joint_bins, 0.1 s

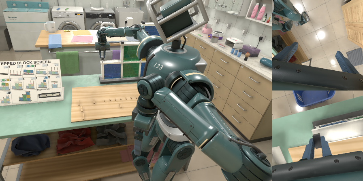R joints 40 96 -57 61 -87 72 56, 281 -758 233, 0 -17 -98, -100 -3 0, 19. L joints 124 89 -94 144 -65 106 -156, 238 302 373, 0 -1 -100, 57 82 -1, 110. Torso joints 481. Base. Camera 408 738 855, -24 -81 -53, -97 24 7

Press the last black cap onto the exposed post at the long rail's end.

128 127 128 127 128 127 128 0 128 128 128 128 128 128 128 255 128 128 128 128
